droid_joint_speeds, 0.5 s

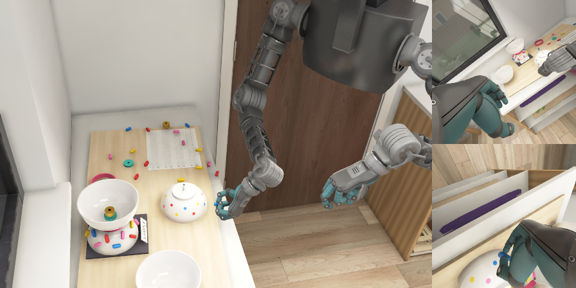R joints 27 7 -53 76 -19 -88 -25, 546 -137 61, 21 -89 -39, 61 44 -66, 1, tips 17 34 106, 19 57 108, 6 44 69, -10 41 61. L joints 32 51 -22 115 66 -79 -2, 518 242 314, 0 0 -100, -77 64 0, 40, tips 15 -19 125, 23 -74 125, 6 -74 125, -10 -40 66. Torso joints 458. Base. Camera 1408 492 1183, -62 -46 -63, -62 78 4

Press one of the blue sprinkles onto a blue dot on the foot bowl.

[-0.03, 0.08, 0.04, 0.08, 0.07, 0.09, -0.05, 1.00, 0.000, 0.000, 0.000, 0.000, 0.000, 0.000, 0.000, 0.000, 0.000, 0.000, 0.000, 0.000, 0.00, 0.00, 0.00, 0.00, 0.00, 0.00, 0.00, 0.59, 0.000, 0.000, 0.000, 0.000, 0.000, 0.000, 0.000, 0.000, 0.000, 0.000, 0.000, 0.000, 0.000, 0.000, 0.000, 0.000]
